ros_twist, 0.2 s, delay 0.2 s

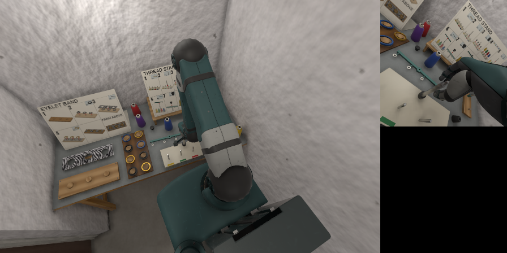R 437 -28 156, 2 1 -100, 99 -13 2, 29, tips 15 25 125, 21 68 126, 4 69 125. Base. Camera 1 143 1021, 46 -23 -86, -44 -90 0

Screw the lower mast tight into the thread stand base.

twist: {linear: {x: -0.007, y: 0.001, z: -0.005}, angular: {x: -0.90, y: 0.49, z: 1.55}}
gripper: {position: 0.028}
thumb: {thumb_x: 0.000, thumb_y: 0.000, thumb_z: 0.000}
index: {index_x: 0.000, index_y: 0.000, index_z: 0.000}
middle: {middle_x: 0.000, middle_y: 0.000, middle_z: 0.000}
cmd_vel: {linear: {x: 0.000, y: 0.000}, angular: {z: 0.00}}
